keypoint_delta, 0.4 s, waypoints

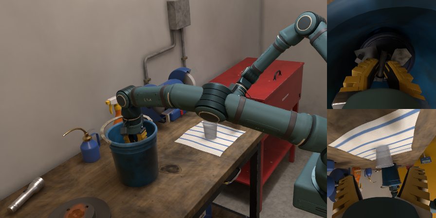R 222 647 1361, -68 59 -44, 54 0 -84, 81. L -168 612 1043, 0 100 0, -92 0 40, 11. Camera 758, -4 41 91, 99 11 0

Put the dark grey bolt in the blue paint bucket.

R500500500503500496498500504 L500500500480499509520499491
